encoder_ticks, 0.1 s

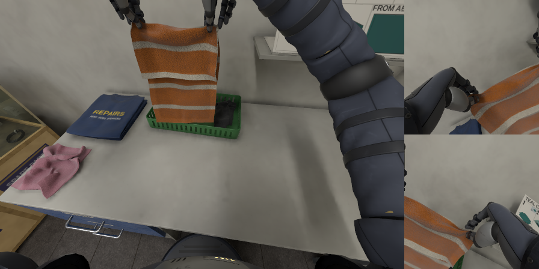R joints 100 14 -56 94 39 -105 66, 593 -18 833, 43 7 -90, 90 -11 42, 2, tips 12 36 124, 22 52 126, 10 54 127, -13 48 122, -27 49 110. L joints 122 48 -87 97 75 -64 50, 616 173 835, 40 -17 -90, -90 12 -42, 0, tips 17 -36 125, 22 -51 126, 2 -49 125, -12 -47 122, -28 -49 109. Torso joints 632. Base. Head 0 49. Camera 128 0 923, 66 0 -75, 0 -100 0
3189,2204,1406,3119,2494,859,2797,2,12,36,124,22,52,126,10,54,127,-13,48,122,-27,49,110,3433,2591,1054,3156,2901,1316,2621,0,17,-36,125,22,-51,126,2,-49,125,-12,-47,122,-28,-49,109,632,0,0,2048,2049,2603

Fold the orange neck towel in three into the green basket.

3189,2204,1406,3120,2494,859,2797,0,21,75,104,18,27,113,5,39,119,-13,47,122,-27,49,110,3433,2590,1054,3156,2901,1315,2621,0,21,-76,104,18,-27,113,5,-39,119,-12,-47,122,-28,-49,109,632,0,0,2048,2048,2603
